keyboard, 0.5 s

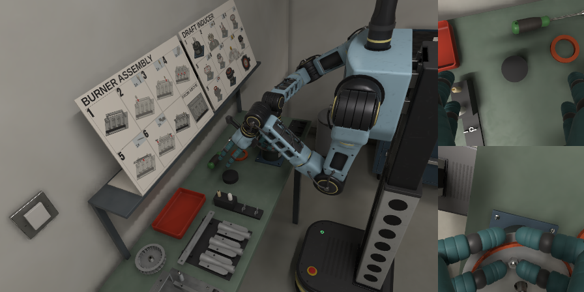R 123 791 941, -2 100 -7, -98 -1 21, 7, tips 19 -12 109, 19 12 109, -19 12 109, -19 -12 109. L -29 691 835, -38 87 33, 65 0 76, 112, tips 19 66 131, 19 -66 131, -19 -66 131, -19 66 132. Base. Camera 876, -8 62 78, 99 13 0

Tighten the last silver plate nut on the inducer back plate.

R> d17 w9 q58 middle 0 -1 0
